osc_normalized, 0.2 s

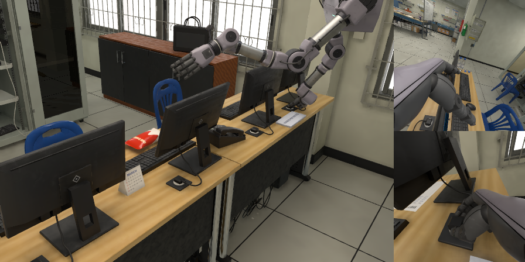R 79 -508 30, 61 -42 -67, -58 -81 -2, 29, tips 15 22 124, 22 66 125, 5 66 125, -12 43 56, -28 40 51. L 749 389 509, 78 -22 -59, -28 -96 -1, 96, tips 15 12 123, 26 -105 124, 5 -106 125, -16 -106 122, -40 -102 103. Base. Camera 609 1798 894, 4 -90 -43, -100 -6 4

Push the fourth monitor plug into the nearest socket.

[0.002, 0.000, -0.009, -0.023, 0.011, -0.001, 0.70, 0.000, 0.000, 0.000, 0.000, 0.000, 0.000, 0.000, 0.000, 0.000, 0.000, 0.000, 0.000, 0.000, 0.000, 0.000, 0.000, 0.000, 0.000, 0.000, 0.000, 0.000, -1.00, 0.000, 0.000, 0.000, 0.000, 0.000, 0.000, 0.000, 0.000, 0.000, 0.000, 0.000, 0.000, 0.000, 0.000, 0.000, 0.000, 0.000, 0.000]
